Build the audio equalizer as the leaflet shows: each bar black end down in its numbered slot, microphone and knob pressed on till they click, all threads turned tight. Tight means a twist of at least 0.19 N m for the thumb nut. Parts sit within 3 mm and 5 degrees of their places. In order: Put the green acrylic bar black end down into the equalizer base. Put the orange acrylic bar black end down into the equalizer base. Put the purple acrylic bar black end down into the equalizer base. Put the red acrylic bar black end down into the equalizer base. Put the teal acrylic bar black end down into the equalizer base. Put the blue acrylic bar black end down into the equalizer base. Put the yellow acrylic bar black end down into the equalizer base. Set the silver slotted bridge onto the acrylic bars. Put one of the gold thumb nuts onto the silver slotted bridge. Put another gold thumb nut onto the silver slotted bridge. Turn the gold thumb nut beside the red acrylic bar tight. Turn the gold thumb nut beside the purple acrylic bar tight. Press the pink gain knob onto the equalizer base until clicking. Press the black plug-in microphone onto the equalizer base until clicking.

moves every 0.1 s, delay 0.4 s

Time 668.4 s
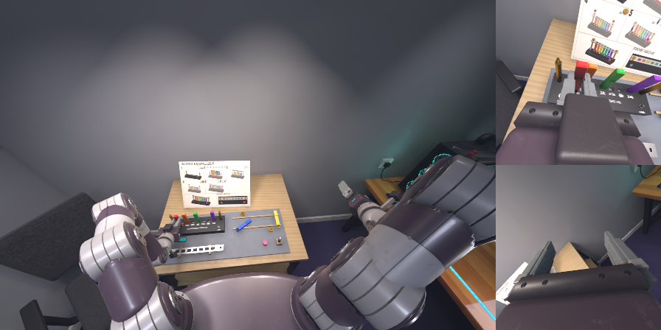C544 R603632350519540590584540465094e570546280 L407704354492546589600499509017e405610310

hold
hold
hold
L501499499
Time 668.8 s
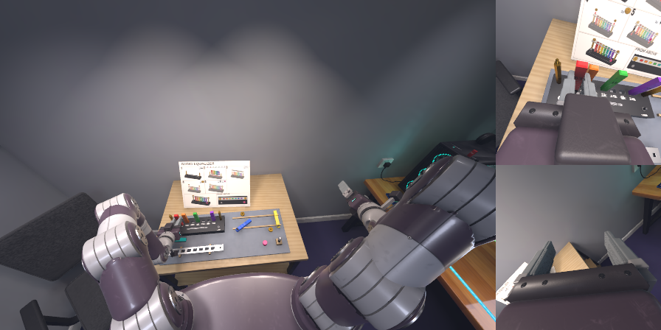C544 R602632350519540590584540465094e570546281 L406705355492546589600499510017e405610311

L502499499
hold
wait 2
L500499501501500501500
L499498503
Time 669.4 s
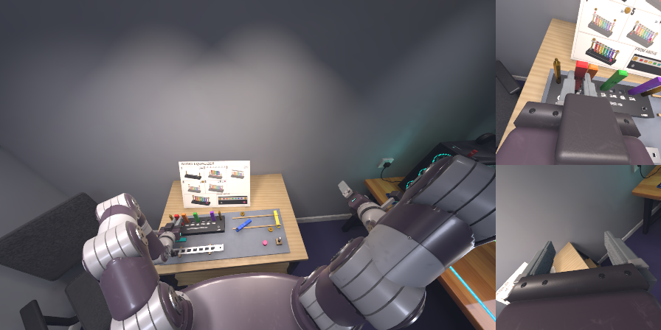C544 R602632350519540590584540465094e570546281 L407705355492546589600499510017e405610311

L499498504
L499499505
L499499505501500500500
L498499504
L498500503501500501500
